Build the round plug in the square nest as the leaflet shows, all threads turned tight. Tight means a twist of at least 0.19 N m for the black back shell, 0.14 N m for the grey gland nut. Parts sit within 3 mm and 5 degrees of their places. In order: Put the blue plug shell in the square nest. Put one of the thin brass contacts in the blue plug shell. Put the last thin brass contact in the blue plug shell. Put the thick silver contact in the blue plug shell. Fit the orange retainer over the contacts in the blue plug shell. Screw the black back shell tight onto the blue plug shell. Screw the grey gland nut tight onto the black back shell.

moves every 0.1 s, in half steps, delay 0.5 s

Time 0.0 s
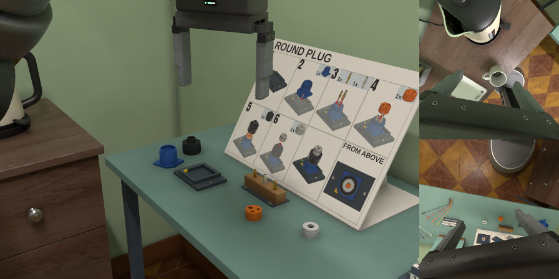C523 R502549409500600500416500554110e500454349 L347558522500600500584500446110e298464490

hold
B505500505
B518500518
B533501534
R503504512 L502506510 B542502543
B541501540
B530501527
B513500513
L497490483
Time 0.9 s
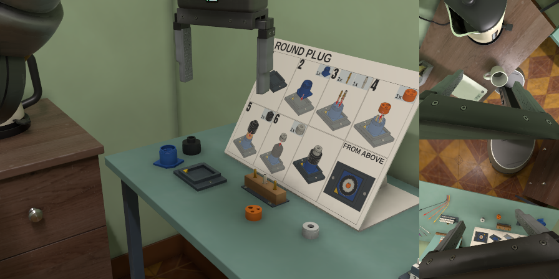C523 R503548416500600501414500551110e502454354 L344557524500600501586500449110e297464491

R497494479
hold
hold
hold
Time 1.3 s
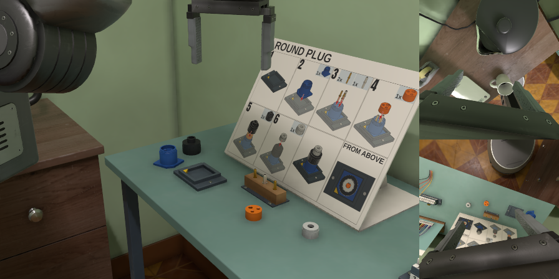C523 R506549447500600499409500542110e512454383 L337560537500600499591500458110e292465495

hold
hold
hold
hold
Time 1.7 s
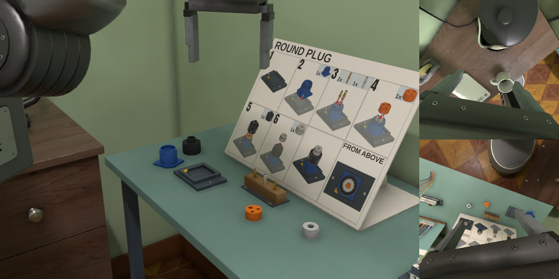C523 R505548443500600500409500542110e512454384 L336558534500600500591500458110e292464495

hold
hold
R501498498
R505498494502500501500
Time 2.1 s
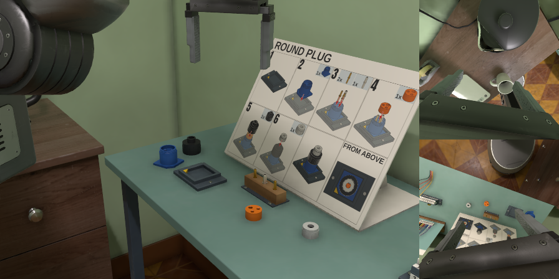C523 R505548444500600500409500542110e512454384 L336558534500600500591500458110e292464495

R513496491504498500500
R521496488504498500500
R526494483506496501500e506506463
R531494477508494502500e506508454
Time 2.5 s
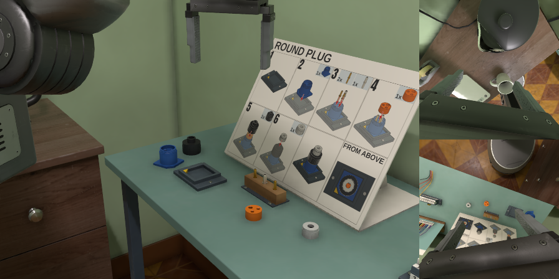C523 R506549444500600500409500542110e512454384 L336559535500600500591500458110e292464495

R535496472510494502500e511514443
R540498468510492502500e514520438
R541502464512490503500e517526433
R540506462514488502500e517534426
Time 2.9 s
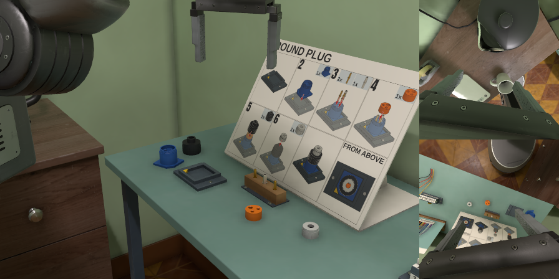C523 R509548442500600503409499541110e513455381 L336558534500600500591500458110e292464495

R539512461516486503500e520542421
R535518459515482505500e522552422
R532526460517480506500e523562424
R526534464517476506500
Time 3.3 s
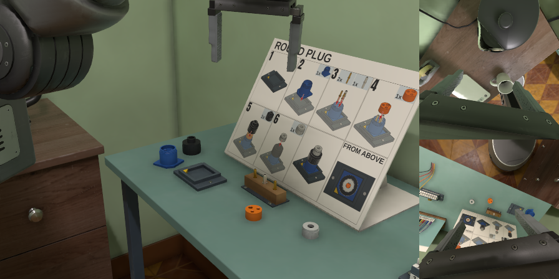C523 R516547436498600509407494536110e515458370 L336558534500600500591500458110e292465495

R517544468520472505500
R509550476522468506500
R498558486522462506500e531598448
R488562497522458504500e532602469
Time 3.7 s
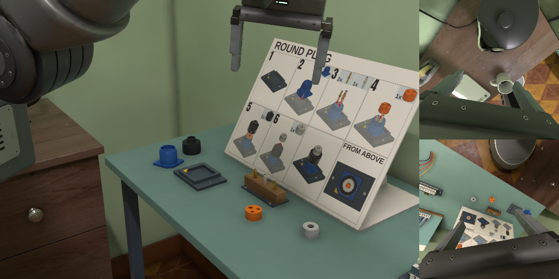C523 R523550429493598520404488525110e519466355 L336558534500600500591500458110e292464495

R478566509523452502500e535608481
R467566522526448501500e536608495
R456564532527444499500e535606514
R447560541528440498500e535598528
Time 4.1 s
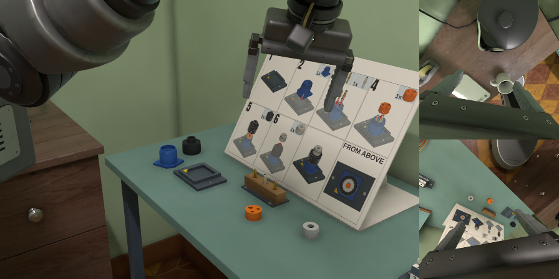C523 R526559423484593532402482503110e524482340 L336558534500600500591500458110e292465495

R439556549529434494500e536596546
R434548555531430490500e537586562
R430542560530426488500
R428536559529426485500e530558587
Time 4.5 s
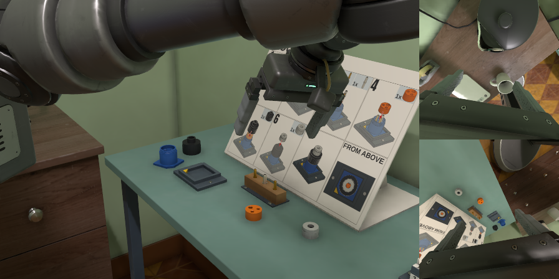C523 R521572425470587539407483467110e530503336 L336558534500600500591500458110e292464495

R428530554530424483500e527540592
R432522550530424479500e524522600
R437516545529422476500e517506603
R444512540528424473500e515490604
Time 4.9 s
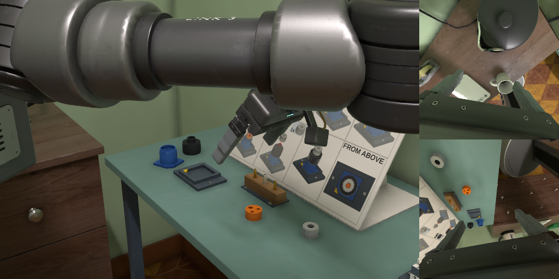C523 R509583435456581539432498427110e538522344 L336558534500600500591500458110e292464495

R453510533526424473500e509478602
R465508528523424471500e503464601
R478506523521428470500e496458591
R487502518519432469500e489448583
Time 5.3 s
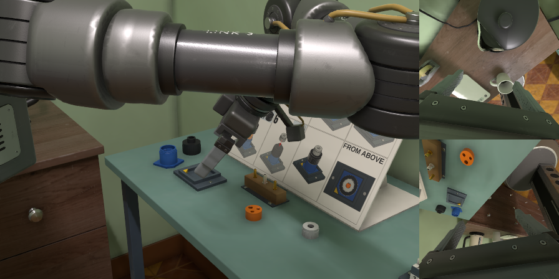C523 R495588446448580529479521405110e543531362 L336558534500600500591500458110e292464495

R498500514515436467500e485442579
R507496512513438468500e482434571
R515494510510442469500e481434559
R522492506507448470500e475436552
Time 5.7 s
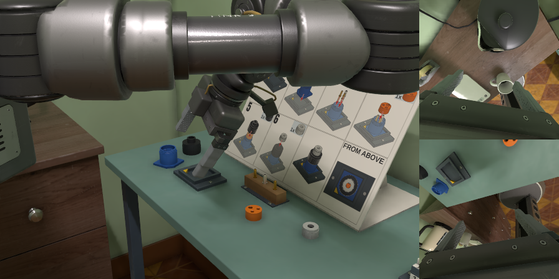C523 R487590453452586516535536413110e545527383 L336558534500600500591500458110e292464495

R526490506505454471500e474436545
R529486505504458473500e473436538
R531486504503464475500e476444528
R530484501502470477500e476450522
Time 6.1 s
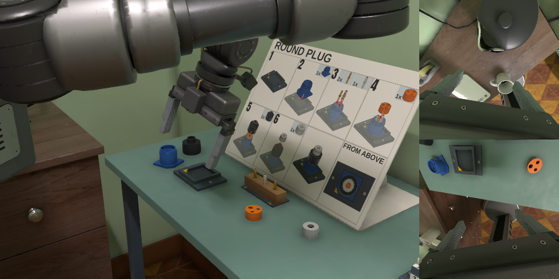C523 R487590456466594507575531442110e543516399 L336558534500600500591500458110e292464495

R528486502500474480500e477456520
R523486502499478484500e482464516
R520490500499484488500e483472512
R513492500500490491500
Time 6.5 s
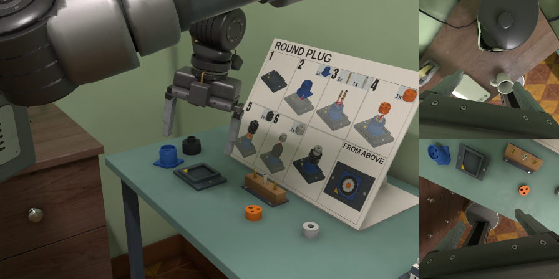C523 R492588457484599502594516470110e539503408 L336558534500600500591500458110e292464495

R507494499500494496500
hold
R500500500
hold
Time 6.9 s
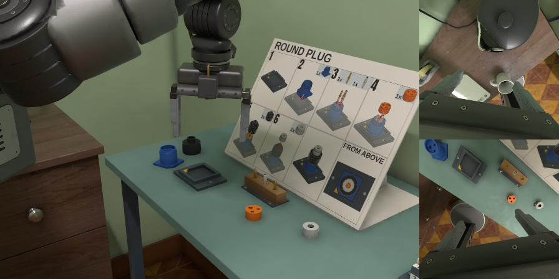C523 R497585457497600500599503487110e535494411 L336558534500600500591500458110e292464495

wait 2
R497504507501500498460
R491508520501500498460
R479516539500500500460
R471524557500500500460
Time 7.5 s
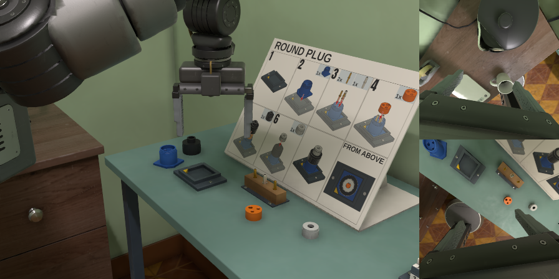C523 R499585457499600500600501491110e533492412 L336558534500600500591500458110e292464495

R461534577498500499469
R454540593
R447544603
R446546605502500501500e434530597
R448546606
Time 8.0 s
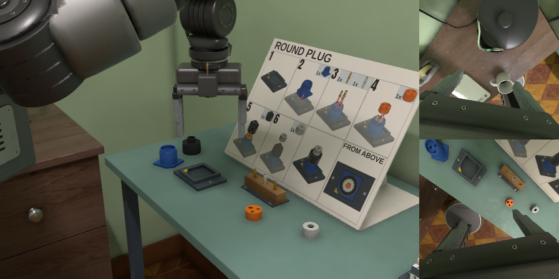C523 R497586461500600500600500491093e532492417 L336558534500600500591500458110e292464495

R448544606
R447544601
R451542594
R461538577
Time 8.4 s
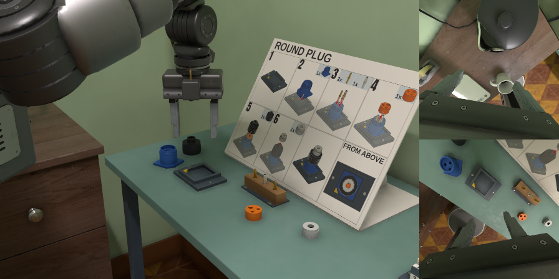C523 R488594479500600499600500491062e522497436 L336558534500600500591500458110e292464495

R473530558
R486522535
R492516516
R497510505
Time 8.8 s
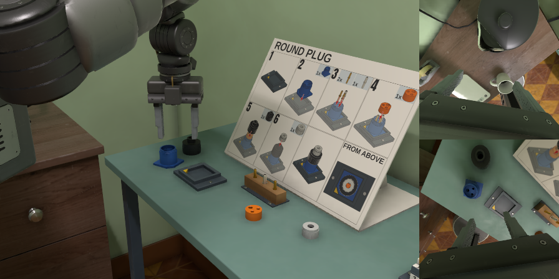C523 R478603499500600499600500491062e508505454 L336558534500600500591500458110e292464495

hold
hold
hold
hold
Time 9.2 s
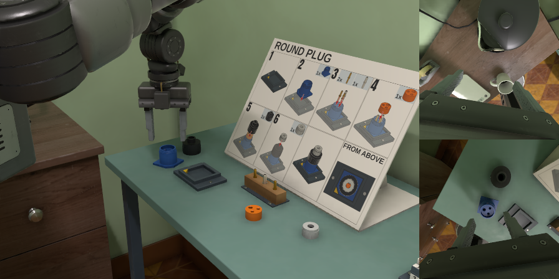C523 R472610512500600500600500491062e496512463 L336558534500600500591500458110e292464495

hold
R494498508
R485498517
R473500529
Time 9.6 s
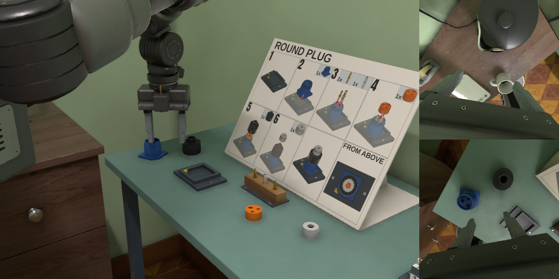C523 R472611513500600500600500491062e496512463 L336558534500600500591500458110e292464495

R464502538
R462508544
R463514540
R476522528
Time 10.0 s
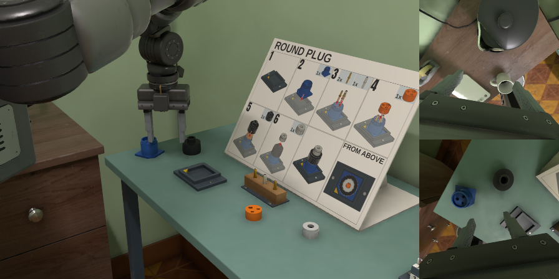C523 R471610514500600500600500491062e496512464 L336558534500600500591500458110e292464495

R486528515
R495530506
R497528501
R500524500
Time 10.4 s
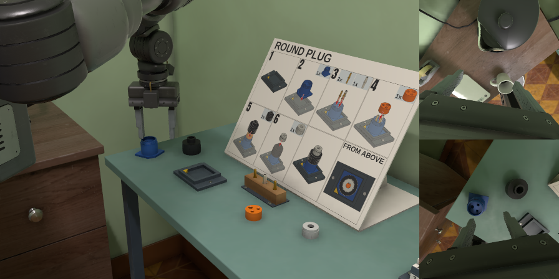C523 R464611521500600500600500491062e487515468 L336558534500600500591500458110e292464495

R502518501
R502514501
R500508500
R500504500
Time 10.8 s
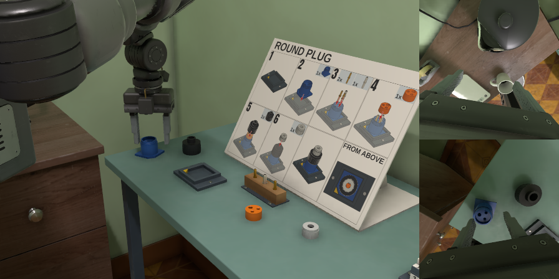C523 R461617524500600500600500491062e480520471 L336558534500600500591500458110e292464495

hold
R500500500500500500460
R500500500500500500460
R501500498500500500460
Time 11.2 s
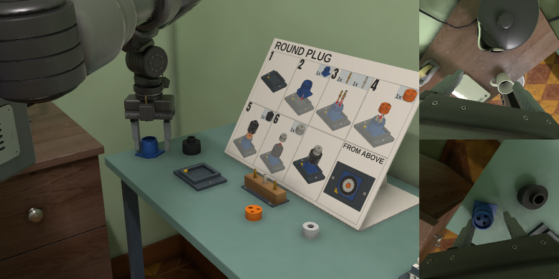C523 R462620524500600500600500491062e480523471 L336558534500600500591500458110e292464495

R501498498500500500460
R500498500500500500460
R500498500500500500490
R500500500500500500490
R500500500500500500490
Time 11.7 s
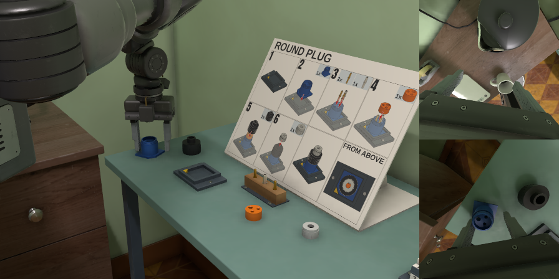C523 R462621524500600500600500491052e479523472 L336558534500600500591500458110e292464495

hold
hold
hold
hold
R501498498
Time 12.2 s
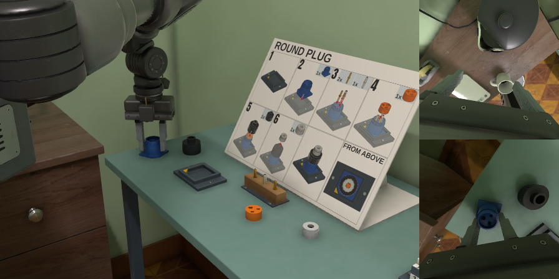C523 R462621524500600500600500491041e480523472 L336558534500600500591500458110e292464495

R501494498
R500490500
R500484500500502500500
R504472495500508500500
R510458489500518500500
R518450480500536500500
R526446473500554500500e545464479
R536452462500574500500e560468471
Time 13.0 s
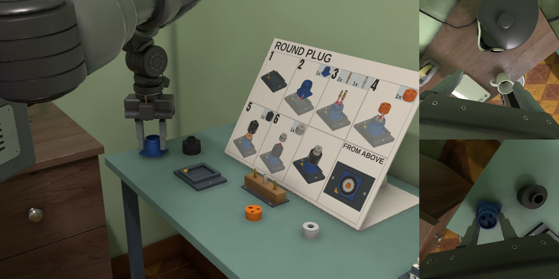C523 R462619524500600500600500491041e480522471 L336558534500600500591500458110e292464495

R541460455500588500500
R546476449499598502500
R548488450499602502500e566498463
R549498448497604501500e560496462
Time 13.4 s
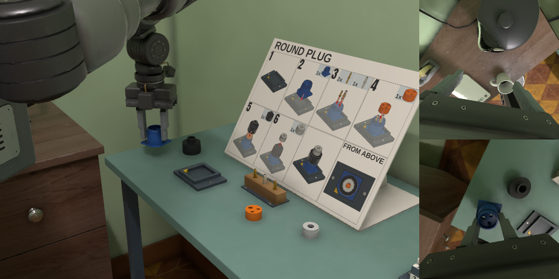C523 R465610521500600500595500468041e487516468 L336558534500600500591500458110e292464495

R547502447498602499500e554488461
R545510446498602499500e555498460
R546516449500600500500e555514460
R542526454500590500500e551528462
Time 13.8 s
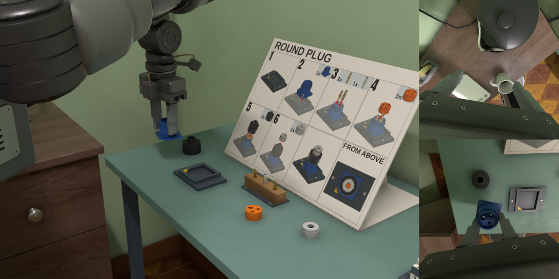C523 R472604513500600501564501423041e497513463 L336558534500600500591500458110e292464495

R536532462500576500500e541532469
R524534472500556500500
R518530482500538500500
R509522491498520499500
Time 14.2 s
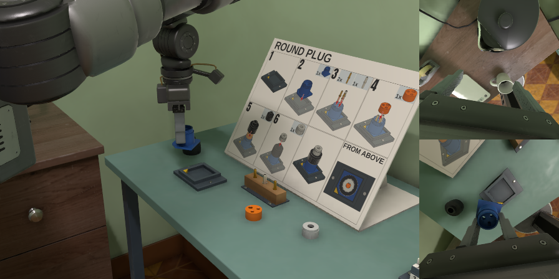C523 R482606501500600500490500400041e512513453 L336558534500600500591500458110e292465495

R504514497
R500510500
hold
R498502499502500501500
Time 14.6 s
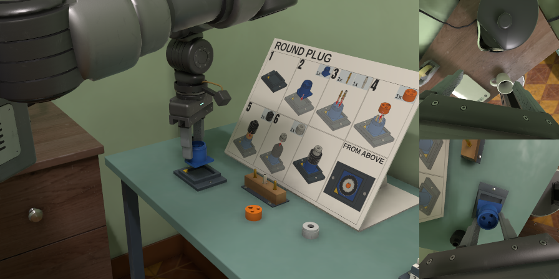C523 R488612495500600500453500412041e517518448 L336558534500600500591500458110e292464495

hold
hold
hold
hold
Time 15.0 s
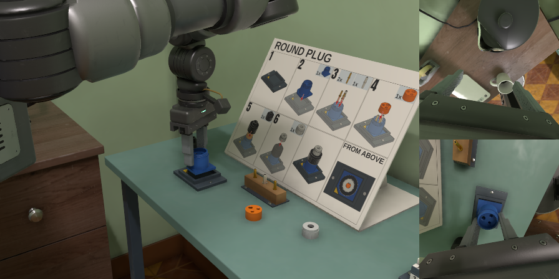C523 R489615494500600499448500415041e518521448 L336558534500600500591500458110e292464495

hold
R502502501
R501506503
R500510500
R500512500
R500512500
R500512500
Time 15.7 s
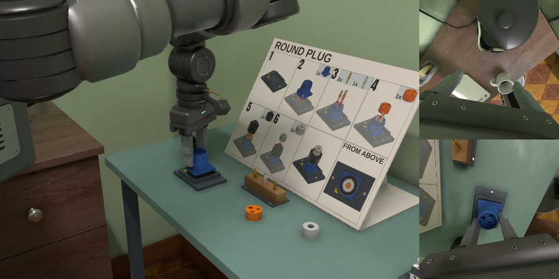C523 R488615494500600500448500415041e518521447 L336558534500600500591500458110e292464495

R500512500
R501510498
hold
hold
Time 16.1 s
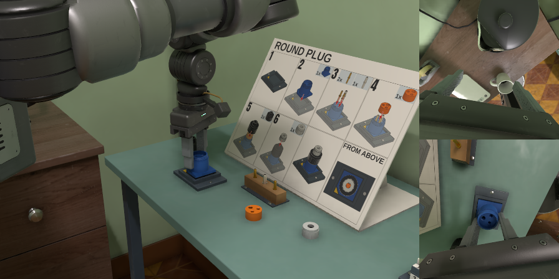C523 R488617495500600500448500415041e518523448 L336558534500600500591500458110e292464495

hold
R500502500500500500513
hold
hold
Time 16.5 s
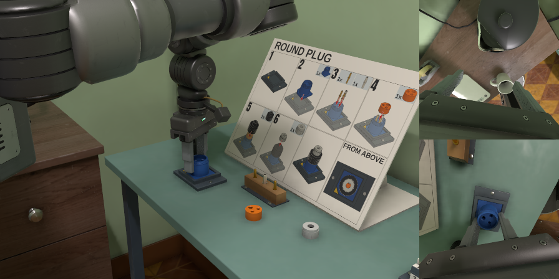C523 R488619495500600500448500415041e518524448 L336558534500600500591500458110e292464495

hold
hold
hold
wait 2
R500496500
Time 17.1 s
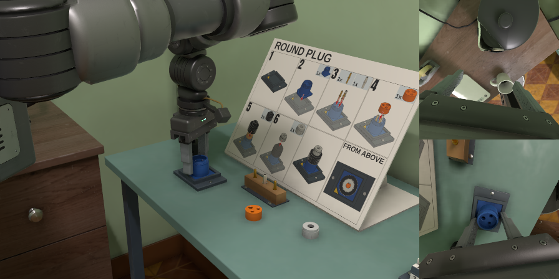C523 R489619495500600500448500415054e518524448 L336558534500600500591500458110e292464495

R500492500
R500488500
R500482500
R500476500
R501472498
R502470496
R507468494e503466493
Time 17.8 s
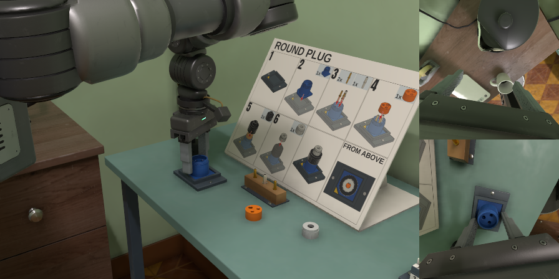C523 R489618495500600500448500415054e518524448 L336558534500600500591500458110e292464495

R523474484e510454483
R542478471500500500464
R565486456
R582494444
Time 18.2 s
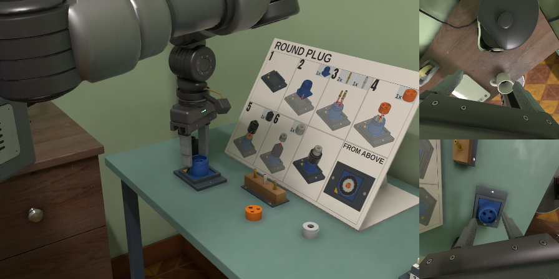C523 R489613494500600500448500415054e519520447 L336558534500600500591500458110e292464495

R595500435
R604502430
R601502431e550498413
R594502436e540496421
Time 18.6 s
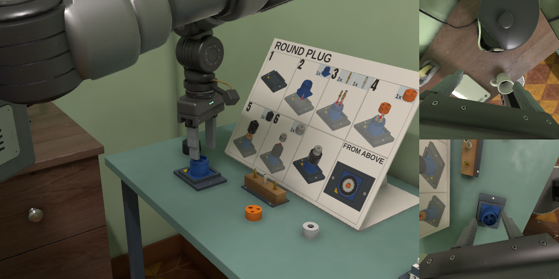C523 R494608491500600500448500415054e521514444 L336559535500600500591500458110e292465495

R575504449e530500437
R556508460e520502454
R535510477e509502476
R519510487e506506487
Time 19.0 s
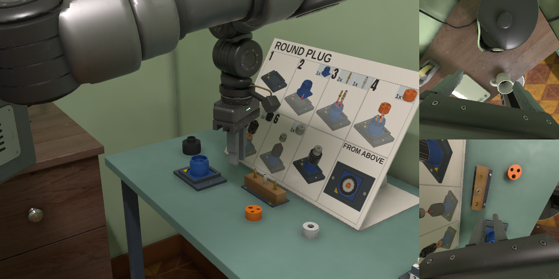C523 R513608478500600500448500415018e532514428 L336558534500600500591500458110e292465495

R506506496
hold
hold
hold
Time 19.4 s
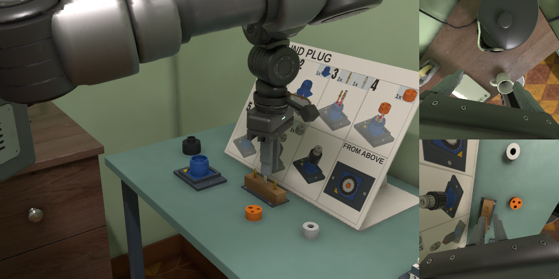C523 R527610468500600500448500415018e539514414 L336558534500600500591500458110e292464495

hold
R500504500
R502508501
R502516501
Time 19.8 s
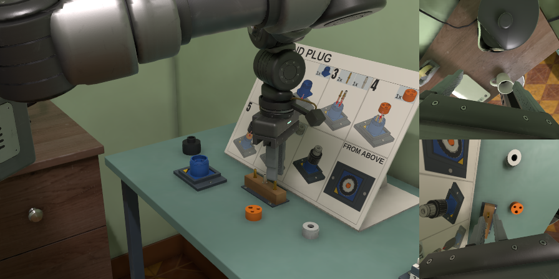C523 R528611467500600500448500415018e539515413 L336558534500600500591500458110e292464496

R502522501
R502520501
R499514502
R500508500
hold
R500500500
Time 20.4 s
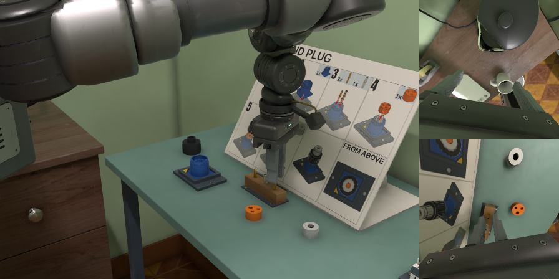C523 R529614467500600500448500415018e539517413 L336558534500600500591500458110e292464496

R500500500500500500482
hold
hold
hold
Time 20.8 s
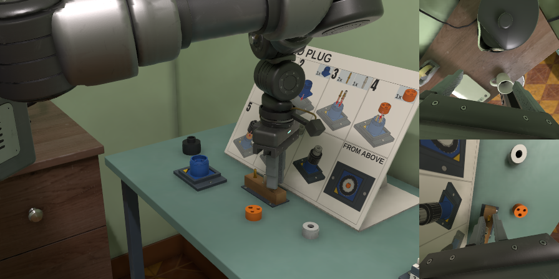C523 R529616467500600500448500415018e539518414 L336558534500600500591500458110e292464496

hold
hold
hold
hold
R500496500
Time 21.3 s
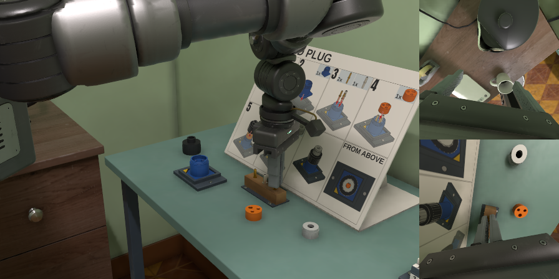C523 R529616467500600500448500415005e539518414 L336558534500600500591500458110e292464496

R500494500
R500488500
R498484499
R498478499
R498472499
R494466504
R487464509
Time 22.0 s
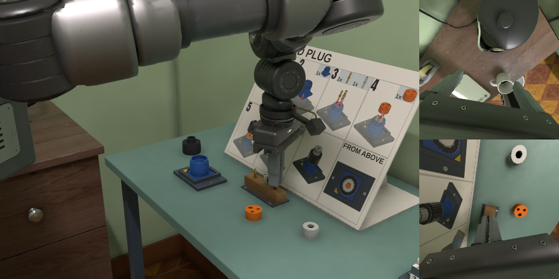C523 R529615467500600500448500415004e539517414 L336558534500600500591500458110e292464496

R468464520
R451462534
R426466549e467472560
R410472559
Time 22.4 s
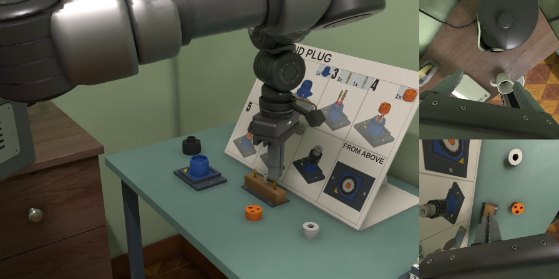C523 R529610467500600500448500415004e539515413 L336558534500600500591500458110e292464496

R398480566
R394488569
R400496566
R413500558
